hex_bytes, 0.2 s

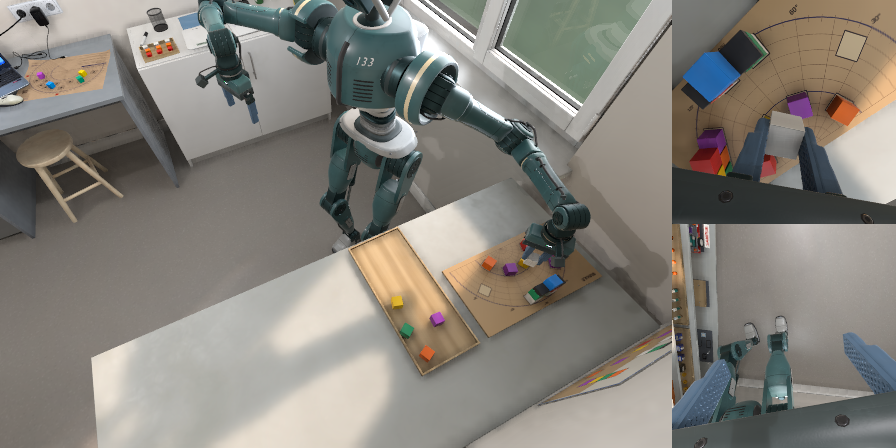R -307 695 880, 0 100 0, -72 0 70, 110. L 541 920 477, 0 100 0, -88 0 47, 29. Base. Camera 1050, -3 83 55, 100 3 0

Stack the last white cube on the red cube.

8008008008008008000006256A981280D7FD6BFCF8800800800
